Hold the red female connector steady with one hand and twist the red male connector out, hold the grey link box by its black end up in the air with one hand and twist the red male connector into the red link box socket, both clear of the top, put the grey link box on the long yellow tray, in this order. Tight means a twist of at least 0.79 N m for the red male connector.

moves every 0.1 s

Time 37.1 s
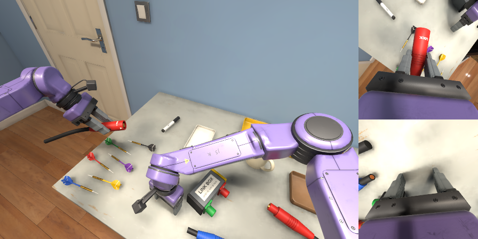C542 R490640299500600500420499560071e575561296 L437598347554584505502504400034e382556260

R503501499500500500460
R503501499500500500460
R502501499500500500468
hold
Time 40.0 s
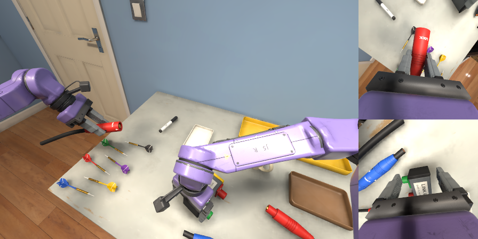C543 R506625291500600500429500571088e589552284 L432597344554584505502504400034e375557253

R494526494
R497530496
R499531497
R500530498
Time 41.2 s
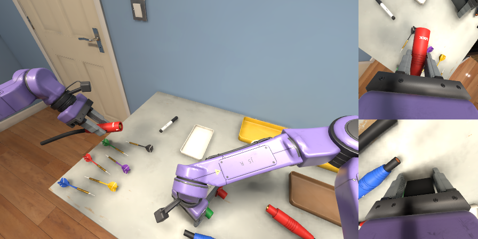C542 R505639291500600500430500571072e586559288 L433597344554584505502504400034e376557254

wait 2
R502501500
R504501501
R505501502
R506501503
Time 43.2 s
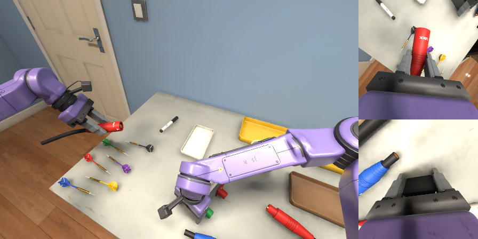C542 R507640292500600500430500571068e589559288 L434597344554584505502504400034e377557255

R501492496
R500483493
R500473491
R501463491501503500500
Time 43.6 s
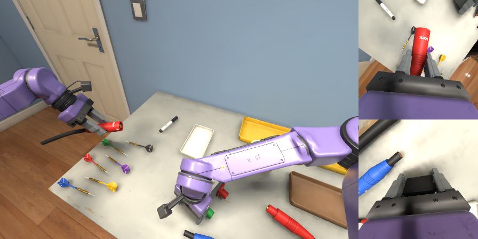C543 R507635290499600499430500571068e589557286 L433597344554584505502504400034e376557254

R503455493500506501500
R507452501497514504500
R511452509495521507500
R516455520493528511500
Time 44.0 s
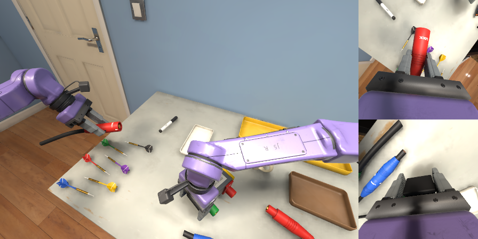C543 R508621291493600495441499581068e594553282 L432597343554584505502504400034e375557253

R519457529493533515500
R520459537493537517500
R520460542495538518500
R517460545496539518500e522517486 L504499496499500501500
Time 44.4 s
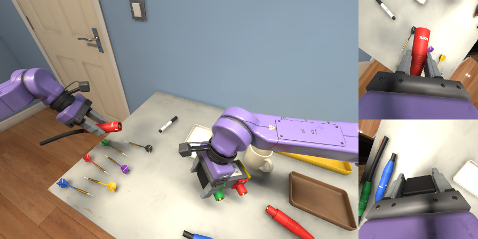C543 R513609302472596495477499597068e608557272 L432597343554584505502504400034e374557253

R515461547498539518500 L507499497498500502500
R513462548500539518500 L516498498497500502500
R512463550502539519500 L525498501496500503500
R511464552504539519500 L534498503495500503500
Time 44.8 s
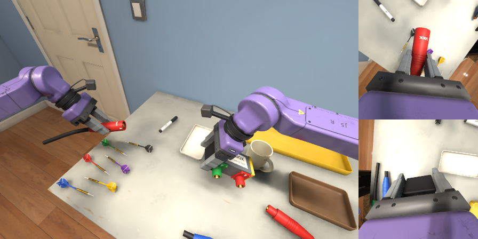C543 R517597318453588510518499598068e616561265 L437597344553585502502501400034e377556255

R510464553506539518500 L541497505494500504500
R508464554509539517500 L544497505493501504500
R506464553510539516500 L546497505493501504500
R504465553512539515500 L547497504493501504500
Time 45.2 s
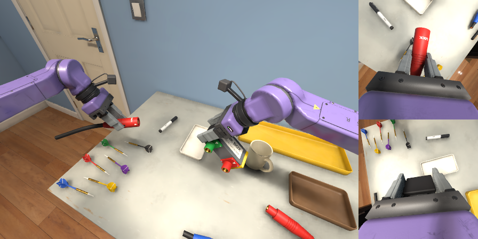C543 R519587335447575539557498582068e618562262 L449595348550587496503494400034e385552264

R502465552513539514500 L548498503493501505500
R500466550515539513500e474492530 L549498501492502505500
R498466548516539511500 L550500498492503505500
R497467546518539509500 L551502495492503505500
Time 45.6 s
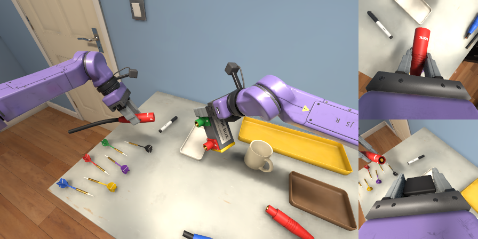C543 R520578352460560569586498551068e615560265 L462593353547588491504487401034e396548273

R495468543518539507500 L551504492493504504500
R493470537518536506500 L550505488494504504500
R493472530516532504500 L548507485
R493477521513525503500 L544508482496505503500
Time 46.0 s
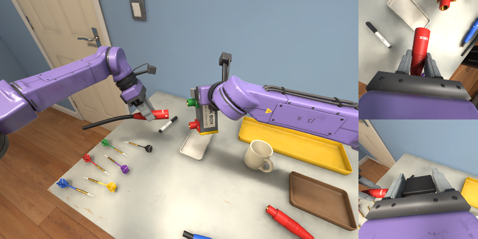C543 R519570365487544589599499515068e605553273 L475592355545588487505483402034e408547279

R495482513509518501500 L539509480
R496489505506511501500 L532510478
L526511477
L519512476498506503500
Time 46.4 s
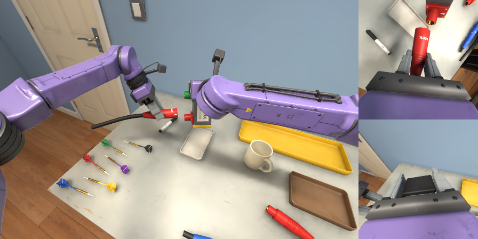C543 R517567368498537593600499503068e597548277 L482592356546588487506482402034e414547282

L514512475
hold
R500497497499500500500 L510512474
L510512474
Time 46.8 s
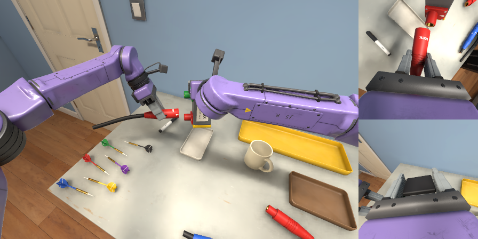C543 R517567368498537593600499503068e597548277 L483592356546588487506483402034e414547282

hold
L510512474497507503500
R500498496
hold
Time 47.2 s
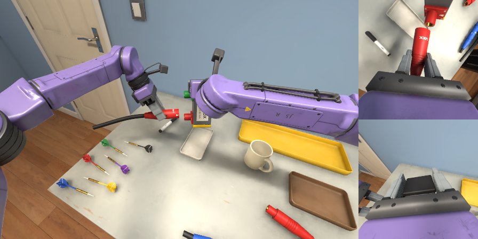C543 R517567368498538593600499503068e597548277 L483592355546588487505483402034e414548282

L510512475
L510512474
L512512472497507504500
L514513470497508505500
L516513468497508506500
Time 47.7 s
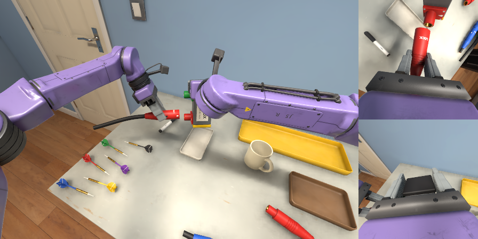C543 R517567368498538593600499503068e597548277 L484592355545588486504482402034e415547282

L517513467497508506500
hold
L511512472497507504500
L509511475
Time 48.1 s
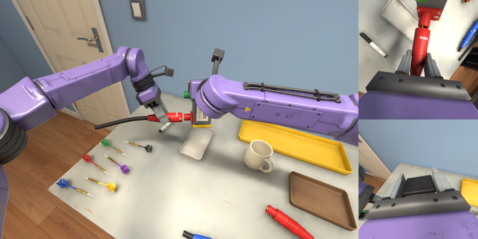C543 R517567368498538593600499503068e597548277 L486593352542589485503482402034e416547282

hold
hold
hold
L507510478498505502500
L508510478499505501500
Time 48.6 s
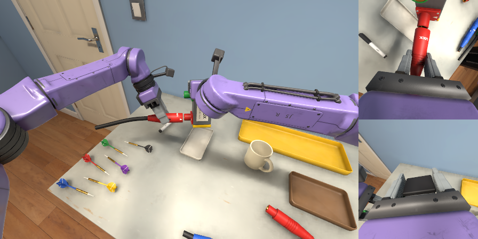C543 R517567368498538593600499503068e597548277 L487593352542589484502482402034e416547282

L509511478
L510511478
L510511478498505502500
L511510478
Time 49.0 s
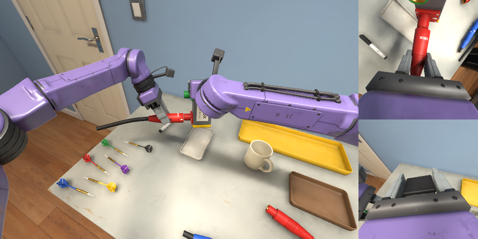C543 R517567368498538593600499503068e597548277 L487594352544589485502483402034e415547282

L511510478
L511510477
L511510477
L511510477
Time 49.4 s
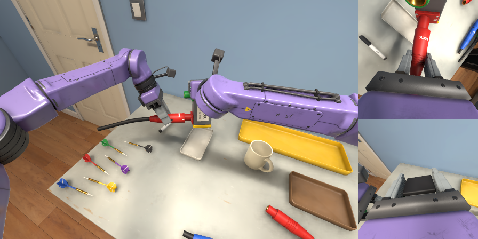C543 R517567368498538593600498503068e597548277 L488594352544589485502483402034e416547282

L512510477
L513510477
L515510477
R500498495500500500500 L501504482499503502500
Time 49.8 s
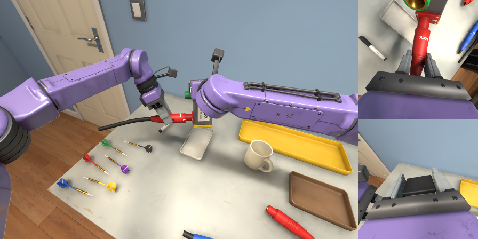C543 R518567368498538593600497503068e597547277 L490594352543589486503483402034e416547283

L500504482
hold
R500499496
L506510478
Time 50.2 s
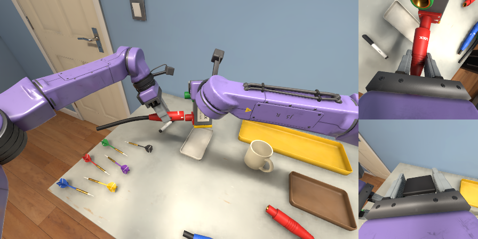C543 R518567368498537593600497503068e597547277 L488592353545589487504483401034e415547282

hold
L508511477
hold
L508512477498506501500
L509513478498507499500
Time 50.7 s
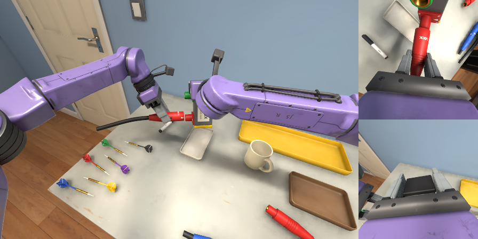C543 R518567368498537593600497503068e597547277 L488593353545589487504484401034e415547282

L509514478498508500500
L509513478497509501500
L509511478498509504500
L510509477497509506500
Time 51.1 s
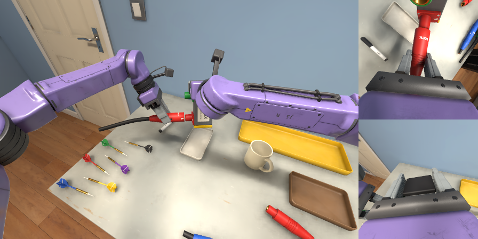C543 R518567368498538593600497503068e597547277 L488594353546587485501483401034e415548283

L511508477498507507500
L511508476498504507500
L511509476498502506500
L510510475498501504500
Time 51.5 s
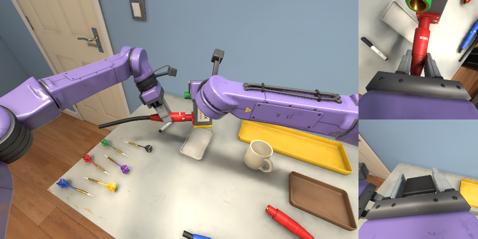C543 R518567368498537593600497503068e597547277 L489593353543589486502483401034e417547283

L510511476498501501500
L511511477498502499500
L512512477498505498500
L512512478498508498500
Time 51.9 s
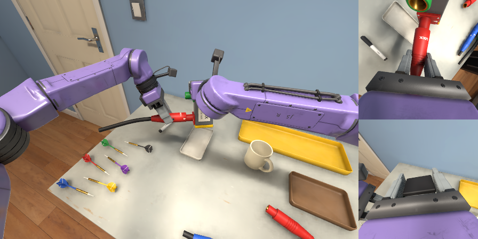C543 R518567368499537593600495503068e597547277 L490594352545589487505483402034e416547283

L513511478498510500500
L513510478498510502500
L513509477498509505500
L513508477497508506500
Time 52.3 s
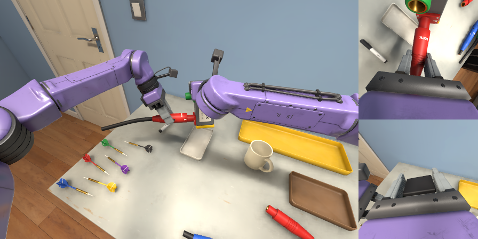C543 R518567368499538593600495503068e597547276 L491594352545588485500483401034e417548283

L513507476498506506500
L513507476498503505500
L513508475498501503500
R501499495500500500500 L504508479498505501500
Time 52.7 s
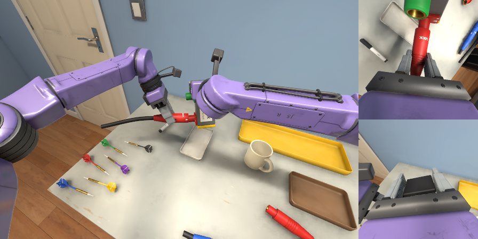C543 R518567368499537593600495504068e597547276 L492594352541590485502483401034e420547283

hold
hold
hold
hold
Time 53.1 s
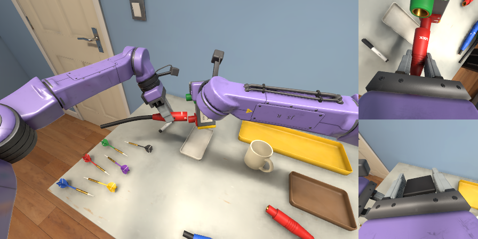C543 R518567368499537593600495503068e597547276 L491593353543589485501483401034e419547283

hold
L507512475
L505512475498504501500
L503512475498503499500
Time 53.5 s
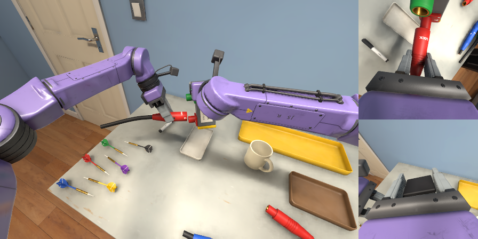C543 R518567368499537593600495503068e597547276 L490593353543589486501483401034e418547283

L504512475498504499500
L505511476498507501500
L508510476498509504500
L510509477498509506500
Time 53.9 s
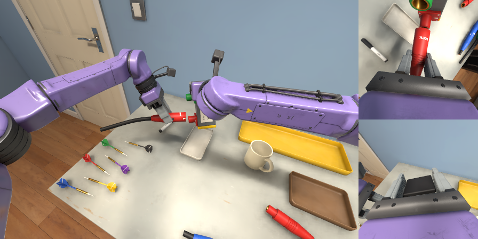C543 R518567368499537593600494503068e598547276 L490594353546588486501484401034e416548283

L511509476497507507500
L511508475498504508500
L510508475498502506500
L510509475498501504500
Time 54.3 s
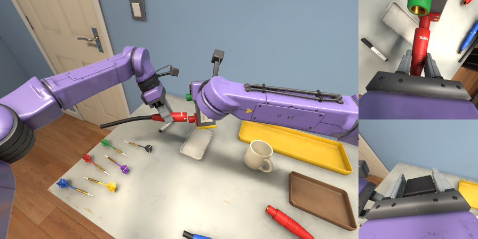C543 R518567368499537593600495503068e597547276 L490593353542590486502484401034e418547283

L510511476498501501500
L510512477498502499500
R500498497 L511513478498505499500
L511512479498507499500
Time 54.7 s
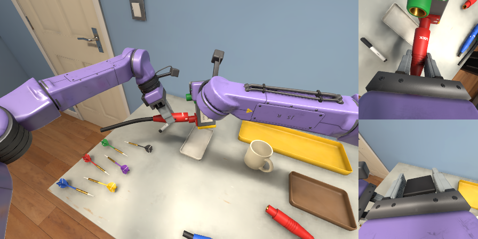C543 R518567368499537593600494503068e597547276 L491593352544589487505484401034e416548283

L512511479498509501500
L512510478498510502500
L512509477498510505500
L511509476497508506500
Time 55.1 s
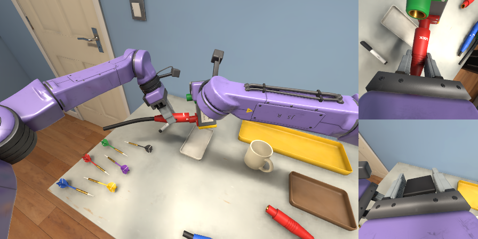C543 R519567368499537593600493504068e597547276 L492594353545588485501483401034e418548284

L511508476498506507500
L512508475498503506500
L512509475498502504500
L513509475498501502500
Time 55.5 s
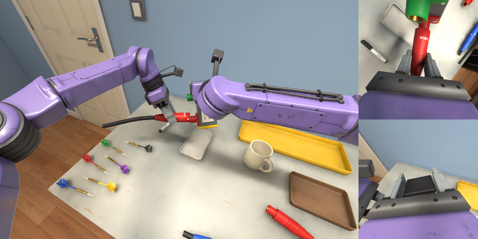C543 R519567368499537593600492504068e597547276 L493593352541590486502484401034e420547284

R501499496500500500500 L505509477498506502500
L504509478
hold
hold
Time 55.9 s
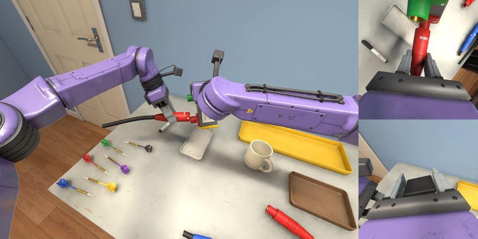C543 R519567368499537593600492504068e598547276 L493593353542590486502484401034e420547284

R500498496
hold
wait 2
L505512476498505502500
L503512476498504500500
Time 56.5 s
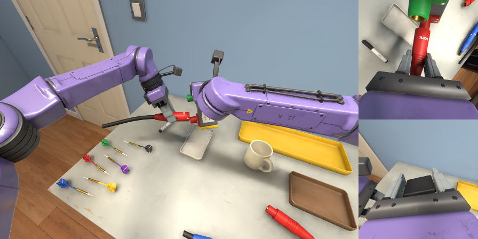C543 R519567368499537593600492504068e598547276 L493593353542590486502484401034e420547284

L501512476498504499500
L500512477497504499500
L501511477497505499500
L504511477497507501500
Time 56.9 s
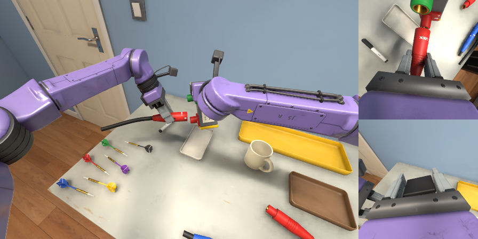C543 R519567368499537593600492504068e598547276 L491593353546588487503484401034e416548283

L507511477498509503500
L509510477498509505500
L511509476498508507500
L511508476498506508500
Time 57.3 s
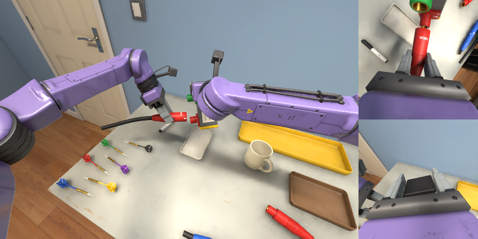C543 R519567368499537593600492504068e598547276 L490593353545588485500483401034e417548283

L511508475498503507500
L510509475498501505500
L511510475498501502500
L510511477498502500500
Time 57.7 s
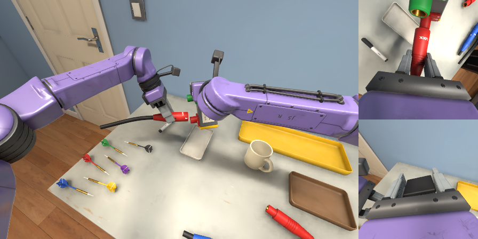C543 R519567368499537593600492504068e598547276 L491593353543590487504484401034e418547283

L511512477498504499500
L511513478498506499500
L511512478498508500500
L511511478498510501500
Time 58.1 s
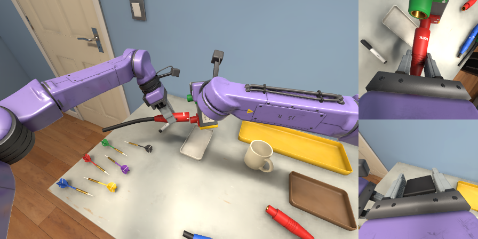C543 R519567368499537593600492504068e598547276 L493593353546588487504483401034e417548283

L512510477498510504500
L512510476497509506500
L511509476497507507500
L511509475498505507500
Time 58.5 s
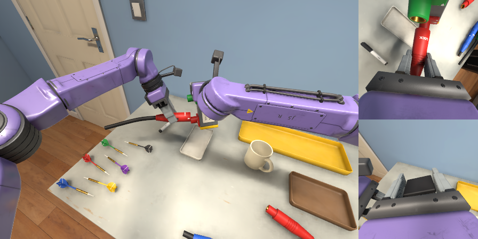C543 R519567368499537593600491504068e598547276 L494593353544589485500483401034e420548284

L510509475498502506500
L509510475498501504500
L509510475498502501500
L509511476498505500500
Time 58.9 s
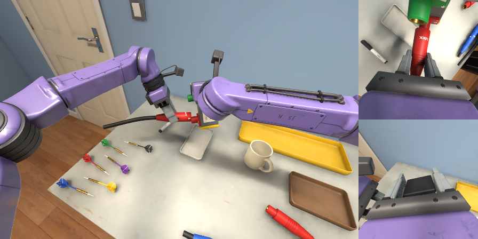C543 R519567368499537593599491505068e598547276 L494593353542590486504483402034e421547284

L509512476498507500500
hold
hold
hold
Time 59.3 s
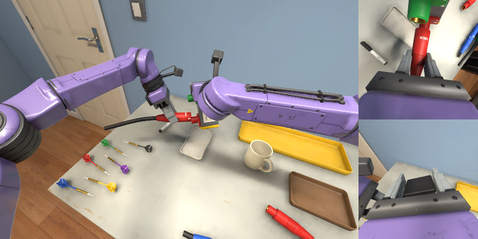C543 R519567368499537593599490505068e598547276 L494593353544589486502483401034e420548284

L506510476
L504510476
L500510477
L497511477498505502500
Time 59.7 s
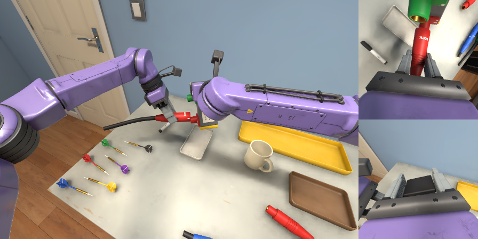C543 R519567368499537593600492504068e598547276 L493593353545588486503483401034e419548284

L496513477498504500500
L498516476498504499500
L500516475498504498500
L503515476498504498500
